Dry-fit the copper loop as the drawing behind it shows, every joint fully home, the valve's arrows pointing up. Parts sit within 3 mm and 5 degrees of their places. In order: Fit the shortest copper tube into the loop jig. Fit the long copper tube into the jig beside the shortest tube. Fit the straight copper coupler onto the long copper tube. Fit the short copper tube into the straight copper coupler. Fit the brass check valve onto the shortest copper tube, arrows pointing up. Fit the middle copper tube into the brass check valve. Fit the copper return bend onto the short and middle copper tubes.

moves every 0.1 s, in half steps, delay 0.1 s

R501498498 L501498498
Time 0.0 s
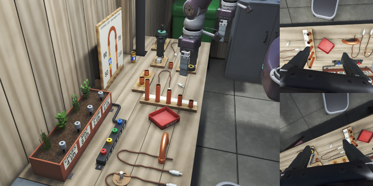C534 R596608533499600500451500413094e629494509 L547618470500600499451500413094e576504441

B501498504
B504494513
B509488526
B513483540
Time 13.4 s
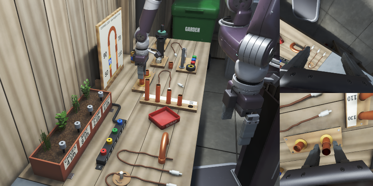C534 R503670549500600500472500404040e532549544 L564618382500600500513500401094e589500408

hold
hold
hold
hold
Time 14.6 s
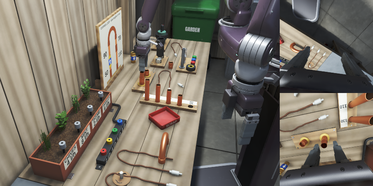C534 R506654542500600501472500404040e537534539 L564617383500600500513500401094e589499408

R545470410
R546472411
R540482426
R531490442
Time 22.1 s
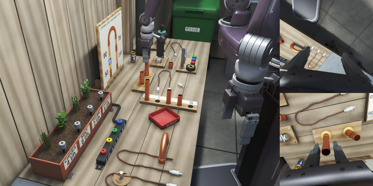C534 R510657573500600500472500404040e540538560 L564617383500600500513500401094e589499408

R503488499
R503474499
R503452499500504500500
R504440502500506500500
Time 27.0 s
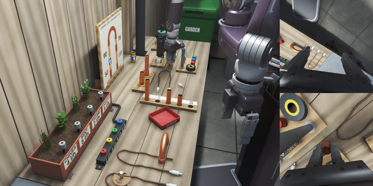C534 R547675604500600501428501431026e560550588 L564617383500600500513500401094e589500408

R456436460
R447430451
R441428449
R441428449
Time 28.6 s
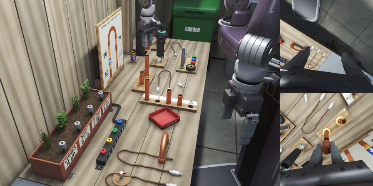C534 R510636573500600500428500431026e548522557 L564617383500600500513500401094e589499408

hold
hold
R500508500
R500520500
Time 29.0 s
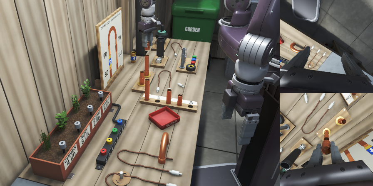C534 R510636573500600500428500431026e548522557 L564617383500600500513500401094e589499408

R502534501
R501538503
R502536501
R502528501
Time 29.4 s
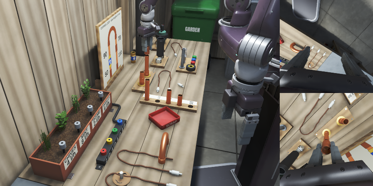C534 R510644573500600500428500431026e544528558 L564617383500600500513500401094e589499408

R502522501
R502520501
R503520499
R503518499
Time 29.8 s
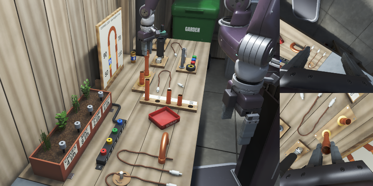C534 R510649573500600500428500431026e543532559 L564617383500600500513500401094e589499408

hold
hold
hold
hold
R502504501500500500519
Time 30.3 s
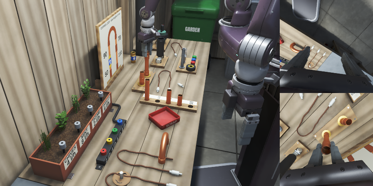C534 R510650573500600500428500431026e543532559 L564618382500600500513500401094e588500408

hold
hold
hold
hold
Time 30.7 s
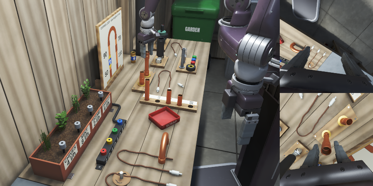C534 R510651573500600500428500431045e542533559 L564617383500600500513500401094e589499408

hold
R503486499
R500472500
R500454500500498500500
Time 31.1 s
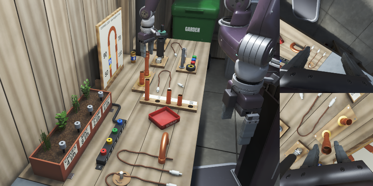C534 R510648573500600500428500431045e543531559 L564617383500600500513500401094e589499408

R504444495500496500500
R511452483500494500500
R520472467500490500500
R532496444500488500500
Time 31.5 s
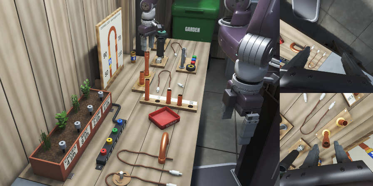C534 R511639570500600500431500428045e547523555 L564617383500600500513500401094e589499408

R541510424500486500497
R548520412500482500497
R552526407498480499500e488496451 Le502500501
R552530407498482499500
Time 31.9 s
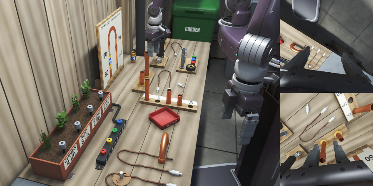C534 R521643553500600501440500420042e547521546 L564618382500600500513500401094e589500408

R550530408498482499500
R551530406500482500500
R553532405500482500500
R552532407498482499500e482522425 Le502500501
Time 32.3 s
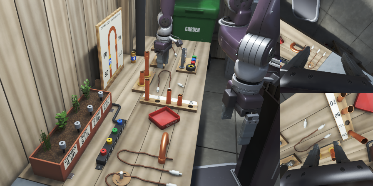C534 R531650533500600501451501413042e545524533 L564618382500600500513500401094e589500408

R550530408498480499500e484524419
R552532407500480500500
R553534412500482500497
R548532418499484502500
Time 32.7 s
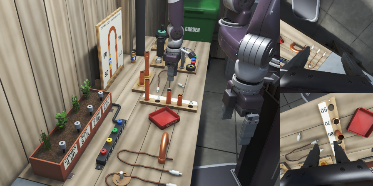C534 R541656514500600501463501407040e544529514 L564618382500600500513500401094e589500408

R539530429497484501500
R527526451498488499500
R517518470498492499500
R507510488
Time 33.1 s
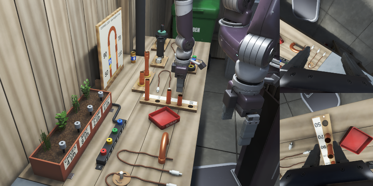C534 R547661503500600501471501404039e546534503 L564618382500600500513500401094e589500408

hold
hold
hold
R502498501
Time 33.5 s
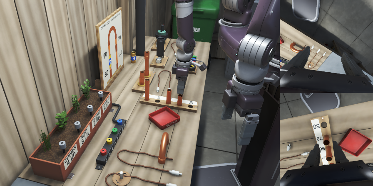C534 R548662502500600500472500404039e547535501 L564618382500600500513500401094e589500408

hold
R502504501
R501516503
R499532502
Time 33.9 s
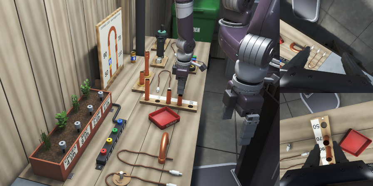C534 R548664502500600500472500404039e546536501 L564618382500600500513500401094e589500408

R499550502
R502552501
R502540501
R501524503
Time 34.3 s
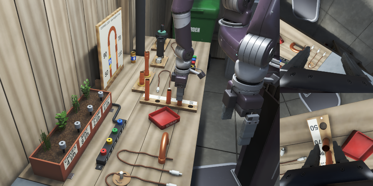C534 R547674501500600500472500404039e543546499 L564618382500600500513500401094e589500408

R501512503
R501504503
hold
hold
